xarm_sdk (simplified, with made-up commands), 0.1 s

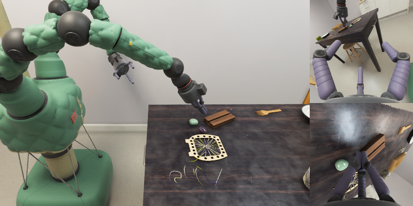R 788 -149 781, 56 3 -83, 67 57 48, 2. L 432 185 780, 47 -88 -11, -88 -47 4, 102. Camera 590 -854 1293, -1 83 -55, 100 1 -1
right.set_servo_cartesian([788.5, -148.6, 781.2, 150.1, 17.5, 120.3])
right.set_gripper_position(16)
left.set_servo_cartesian([431.9, 184.9, 779.9, 158.7, -83.1, -40.5])
left.set_gripper_position(850)

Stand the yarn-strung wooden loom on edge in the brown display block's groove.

right.set_servo_cartesian([784.8, -184.8, 818.6, 151.6, 19.7, 120.3])
right.set_gripper_position(309)
left.set_servo_cartesian([431.8, 185.0, 779.9, 159.2, -83.1, -41.1])
